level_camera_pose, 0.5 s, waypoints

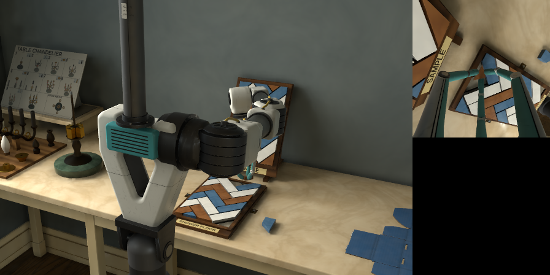R 150 864 1716, 10 97 -22, -44 -15 -89, 15, tips 0 -14 199, 12 7 199, -12 7 199. Base. Camera 916, 0 38 92, 100 0 0
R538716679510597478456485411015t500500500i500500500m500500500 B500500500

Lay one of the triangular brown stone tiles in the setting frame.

R538721679510597478456485411000t500514495i485488493m516489493
